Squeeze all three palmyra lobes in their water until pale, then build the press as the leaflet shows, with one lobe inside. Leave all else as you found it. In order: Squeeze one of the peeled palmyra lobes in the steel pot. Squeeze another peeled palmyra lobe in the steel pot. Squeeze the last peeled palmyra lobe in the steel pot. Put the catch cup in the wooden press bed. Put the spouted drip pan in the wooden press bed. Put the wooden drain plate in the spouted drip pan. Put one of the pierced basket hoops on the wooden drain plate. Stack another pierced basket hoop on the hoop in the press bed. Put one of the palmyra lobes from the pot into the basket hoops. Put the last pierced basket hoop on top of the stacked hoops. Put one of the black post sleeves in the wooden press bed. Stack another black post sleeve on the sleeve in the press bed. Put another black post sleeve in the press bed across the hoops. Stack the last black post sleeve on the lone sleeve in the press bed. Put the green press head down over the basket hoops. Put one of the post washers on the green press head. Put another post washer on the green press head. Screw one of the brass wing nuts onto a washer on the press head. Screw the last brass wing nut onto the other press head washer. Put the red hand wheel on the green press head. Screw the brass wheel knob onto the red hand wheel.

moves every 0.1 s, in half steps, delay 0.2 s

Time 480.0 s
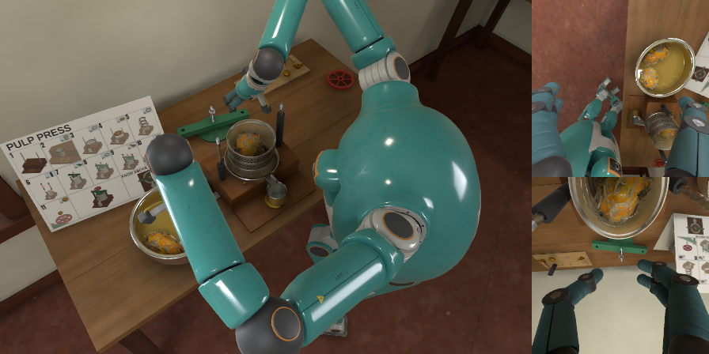C556 R498701448472587540417499444048t500467646i512532647m488532646e547623486 L471682341500600500445500583126t500588637i512413639m488413639e507641277

B522526433
B523528428
B524528425
B524528427
B523526430
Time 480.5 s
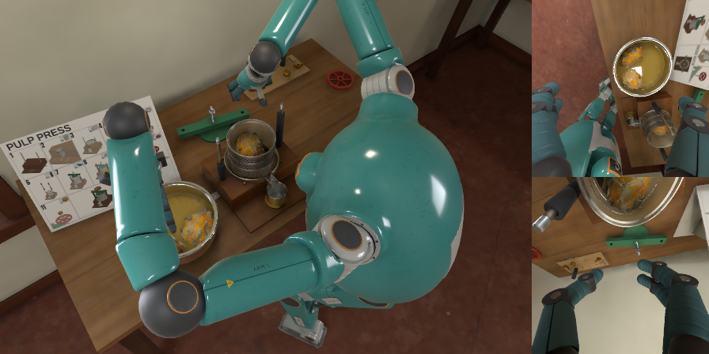C556 R503701457483587546406500466048t500467646i512532647m488532646e560623483 L450682361500600500467500594126t500588637i512413639m488413639e470641291

B520524437
B517520446
B513516458
B508511472
B504505487
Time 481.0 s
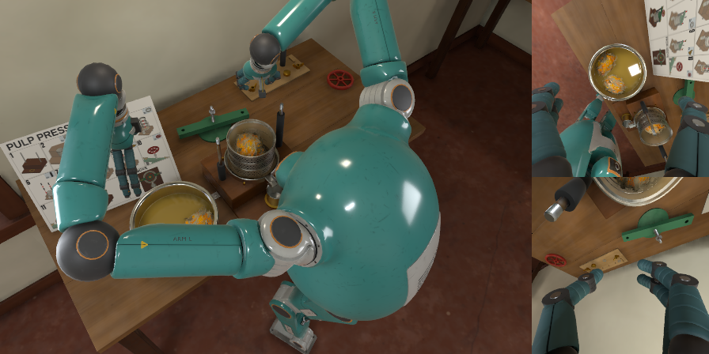C556 R510701466494587548401500488048t500467646i512532647m488532646e571623478 L436682383500600500489500599126t500588637i512413639m488413639e440641311

hold
hold
hold
hold
R502506527
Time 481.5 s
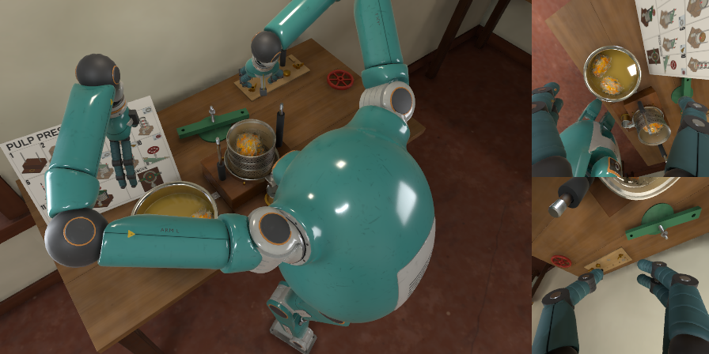C556 R511701467495587548400500490048t500467646i512532647m488532646e572623477 L436682386500600500491500600126t500588637i512413639m488413639e438641313

R506512557
R511518589
R514520609
R514524620e555534526
R514524623e548530519
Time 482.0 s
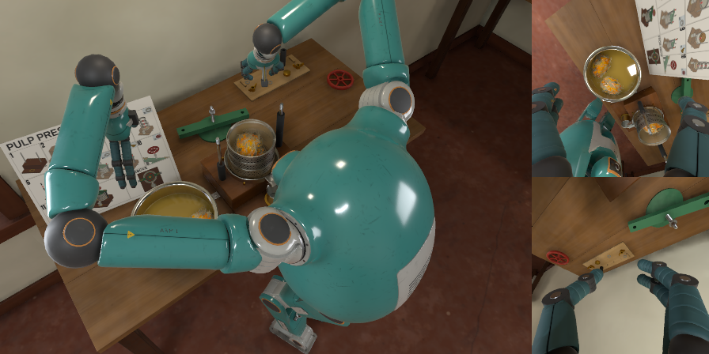C556 R512704483495588548401500490048t500467646i512532647m488532646e581629483 L436682386500600500491500600126t500588637i512413639m488413639e438641313

R514524623
R514526623
R514524623
R517528620501498499500
R521534616e509526511
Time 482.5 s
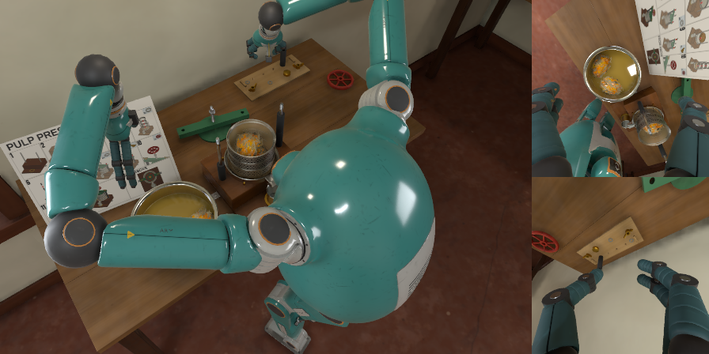C556 R516711516495588548401500490048t500467646i512532647m488532646e591638488 L436682386500600500491500600126t500588637i512413639m488413639e438641313

R525540614e504524510
R532548610e502530513
R538556604e499532513
R542562597e499532513
R546570590e494540511
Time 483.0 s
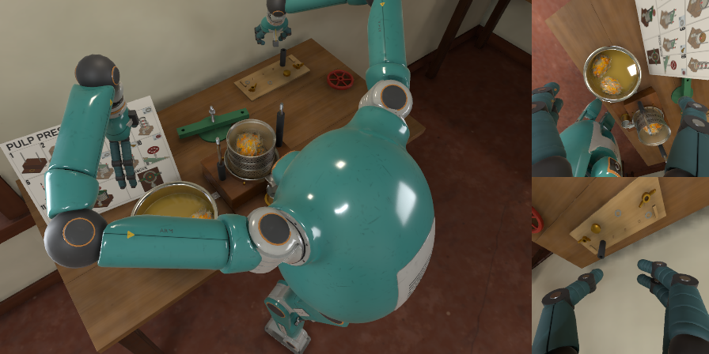C556 R523722547495588548401500489048t500467646i512532647m488532646e591646491 L436682386500600500491500600126t500588637i512413639m488413639e438641313

R545566580e493542513
R539556569e490536510
R530544552
R524538535
R510514518
